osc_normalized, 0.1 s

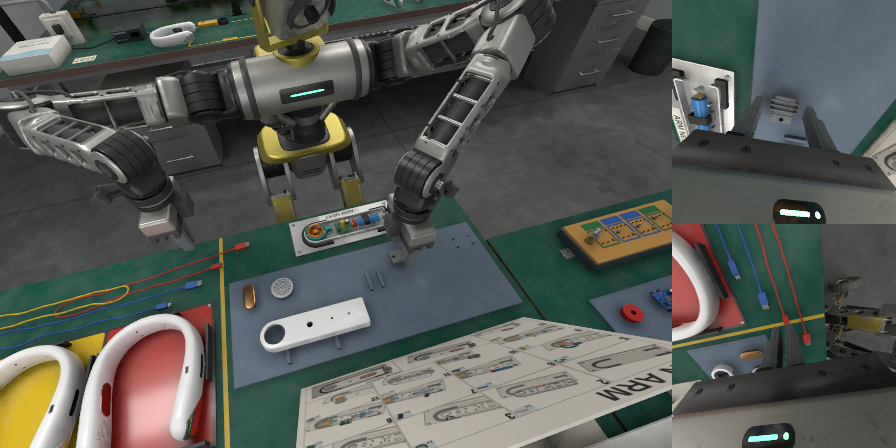R 322 -307 854, 0 0 -100, -100 1 0, 6. L 431 108 785, 0 0 -100, 100 -2 0, 56. Base. Camera 754 -96 1325, -62 13 -77, 27 96 -6

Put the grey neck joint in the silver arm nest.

[0.000, 0.000, 0.000, 0.000, 0.000, 0.000, 0.85, 0.000, 0.000, -0.016, 0.000, 0.000, 0.000, 0.09, 0.000, 0.000, 0.000]
